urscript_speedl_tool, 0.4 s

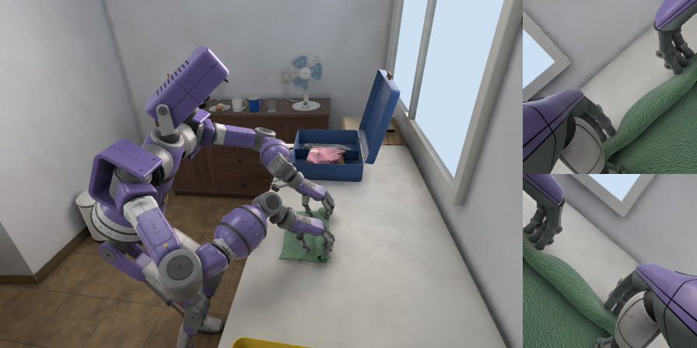R 121 662 696, 20 98 -4, 98 -20 -4, 39, tips 15 20 124, 21 74 125, 4 74 125, -13 75 122. L 154 662 856, 19 98 -4, -91 19 37, 40, tips 15 -19 124, 21 -74 125, 4 -74 125, -13 -75 122. Base. Camera 690, -4 49 87, 100 7 0

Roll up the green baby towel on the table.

speedl(in_tool([-0.001, 0.003, -0.007, 0.40, 0.04, 0.00]), a=5) # right
rq_move(151) # right
set_thumb([0.000, 0.000, 0.000]) # right
set_index([0.000, 0.000, 0.000]) # right
set_middle([0.000, 0.000, 0.000]) # right
set_ring([0.000, 0.000, 0.000]) # right
speedl(in_tool([0.000, -0.007, -0.007, -0.36, 0.07, 0.02]), a=5) # left
rq_move(150) # left
set_thumb([0.000, 0.000, 0.000]) # left
set_index([0.000, 0.000, 0.000]) # left
set_middle([0.000, 0.000, 0.000]) # left
set_ring([0.000, 0.000, 0.000]) # left
set_base([0.000, 0.000, 0.000])
